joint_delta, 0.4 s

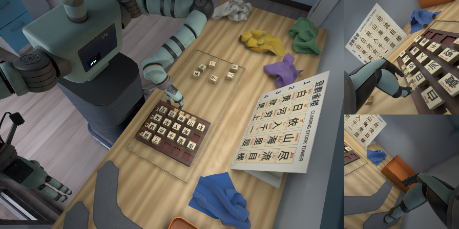R joints 105 125 -71 121 126 -82 48, 419 -424 1084, 0 0 -100, 100 -1 0, 81, tips 13 -10 103, 18 89 104, 3 90 105. L joints 105 42 -97 125 84 -104 157, 453 47 836, 0 -1 -100, -98 -19 0, 20, tips 13 -17 104, 12 -62 105, 6 -36 62. Torso joints 167. Base. Camera 710 -331 1580, -28 39 -87, 82 57 -1

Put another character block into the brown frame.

R500500500500500500499500t500500500i500500500m500500500 L443747469647400543437501t500500500m500500500 B500500500
